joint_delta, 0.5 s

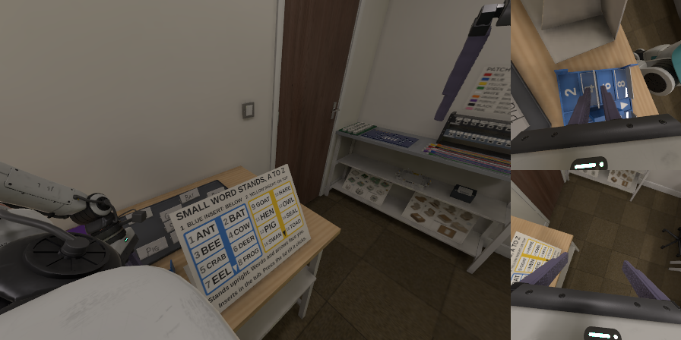R joints 130 -8 -90 37 -76 99 -141, 562 35 521, 40 6 -91, 14 -99 0, 128. L joints 48 129 -107 114 -42 45 -73, 93 469 55, 12 -44 -89, -34 -86 38, 24. Torso joints 392. Base. Camera 130 69 587, 57 65 -50, 75 -66 0

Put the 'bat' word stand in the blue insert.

L491510603409527561526500 B500500500
